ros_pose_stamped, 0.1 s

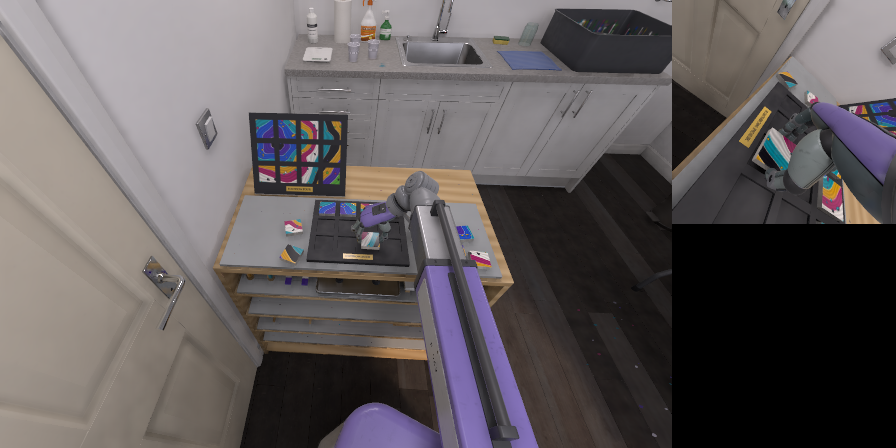R 550 352 59, 1 0 -100, -39 92 0, 50, tips 15 14 122, 23 79 123, 6 79 123, -8 29 64, -17 31 57. Base. Camera 26 207 751, 58 29 -76, 45 -90 0
pose: {position: {x: 0.5503, y: 0.3517, z: 0.0591}, orientation: {x: -0.198, y: 0.980, z: 0.001, w: 0.004}}
gripper: {position: 0.0500}
thumb: {thumb_x: 0.0146, thumb_y: 0.0137, thumb_z: 0.1221}
index: {index_x: 0.0234, index_y: 0.0786, index_z: 0.1228}
middle: {middle_x: 0.0059, middle_y: 0.0788, middle_z: 0.1227}
ring: {ring_x: -0.0078, ring_y: 0.0289, ring_z: 0.0642}
little: {little_x: -0.0170, little_y: 0.0312, little_z: 0.0565}
base: {forward: 0.0000, left: 0.0000, turn_left: 0.000}

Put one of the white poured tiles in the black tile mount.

pose: {position: {x: 0.5500, y: 0.3512, z: 0.0580}, orientation: {x: -0.201, y: 0.980, z: 0.000, w: -0.001}}
gripper: {position: 0.0352}
thumb: {thumb_x: 0.0150, thumb_y: 0.0286, thumb_z: 0.1191}
index: {index_x: 0.0228, index_y: 0.0702, index_z: 0.1221}
middle: {middle_x: 0.0057, middle_y: 0.0708, middle_z: 0.1209}
ring: {ring_x: -0.0080, ring_y: 0.0292, ring_z: 0.0630}
little: {little_x: -0.0165, little_y: 0.0310, little_z: 0.0575}
base: {forward: 0.0001, left: 0.0000, turn_left: 0.000}
